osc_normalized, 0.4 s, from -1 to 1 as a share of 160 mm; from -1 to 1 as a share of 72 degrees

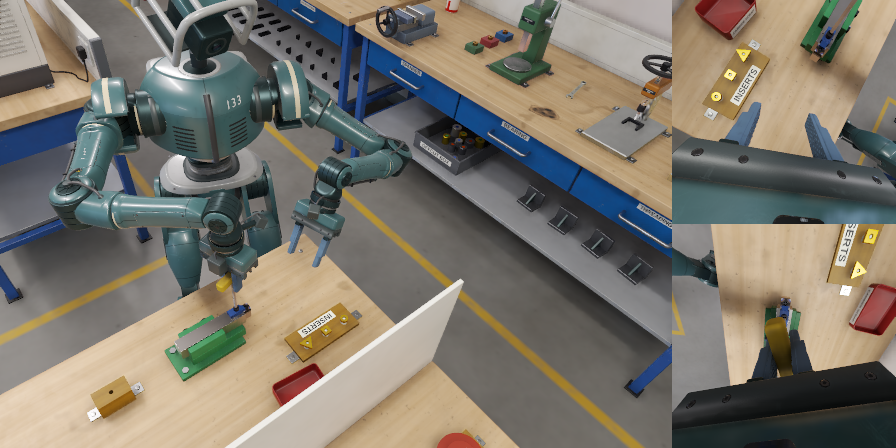R 501 -25 178, 0 0 -100, 75 66 0, 16. L 440 151 147, 32 -41 -85, -78 -63 1, 60. Base. Camera 1169 -73 1042, -65 26 -72, 31 95 7

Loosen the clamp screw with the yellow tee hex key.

[0.002, 0.002, -0.003, 0.001, -0.001, -0.621, 1.00, 0.000, 0.000, 0.000, 0.000, 0.000, 0.000, -0.09, 0.000, 0.000, 0.000]
